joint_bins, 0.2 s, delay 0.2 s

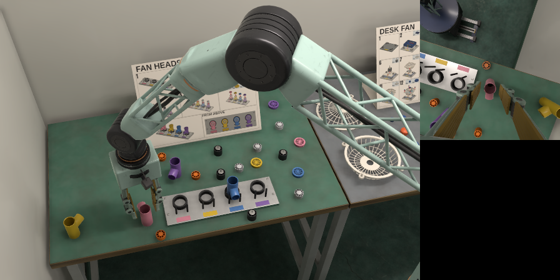R joints 33 57 85 0 39 -132, 780 -484 883, -1 0 -100, 99 16 0, 58. Torso joints 215. Base. Camera 758 382 2144, -14 -64 -75, -98 22 -1

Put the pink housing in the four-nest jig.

128 128 128 128 128 128 84 128 128 128 128
